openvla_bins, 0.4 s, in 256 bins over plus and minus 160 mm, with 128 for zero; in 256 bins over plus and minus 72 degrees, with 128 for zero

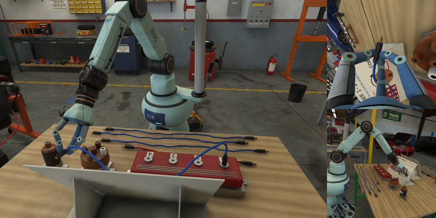R -301 129 620, -22 94 -26, 76 33 56, 6, tips 0 -23 145, 5 0 146, -5 2 146. Base. Camera 555, -1 -90 -44

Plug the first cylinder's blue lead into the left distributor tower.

140 105 128 112 151 91 31 128 126 130 130 129 130 126 129 130 128 128 128
